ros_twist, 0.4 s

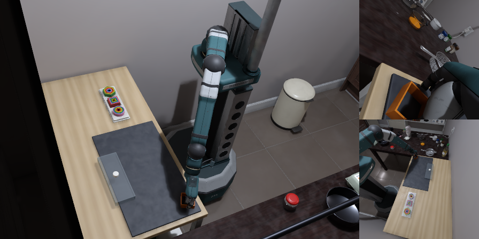R 459 582 834, 9 -4 -99, 46 89 0, 38, tips 15 9 125, 15 80 126, 6 43 70. Base. Camera 1026 1269 2287, -37 -57 -73, -89 43 12

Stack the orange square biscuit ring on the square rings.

twist: {linear: {x: 0.001, y: -0.004, z: 0.055}, angular: {x: 0.08, y: 0.11, z: -0.18}}
gripper: {position: 0.023}
thumb: {thumb_x: -0.002, thumb_y: 0.003, thumb_z: 0.000}
index: {index_x: 0.000, index_y: 0.000, index_z: 0.000}
middle: {middle_x: 0.000, middle_y: 0.000, middle_z: 0.000}
cmd_vel: {linear: {x: 0.000, y: 0.000}, angular: {z: 0.000}}
